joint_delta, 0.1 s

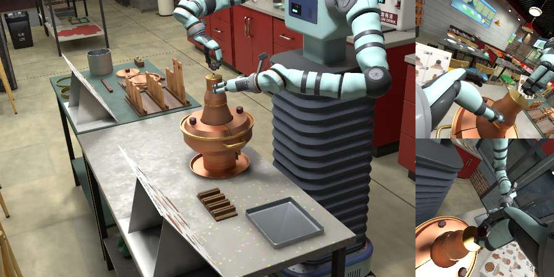R joints 69 34 -58 85 132 -90 -28, 428 -5 1147, -1 0 -100, -40 92 0, 17, tips 13 25 104, 18 56 105, 3 53 104. L joints 16 50 -33 113 78 -27 66, 432 107 1110, -2 -95 -33, -100 -1 7, 74, tips 12 4 105, 18 -82 105, 3 -82 106. Torso joints 428. Base. Camera 1073 1561 1687, -32 -84 -44, -92 39 -7

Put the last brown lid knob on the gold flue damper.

R500492500495490507499485t504525490i499480492m501494497 L387336566529285509616499m500500500 B500500500
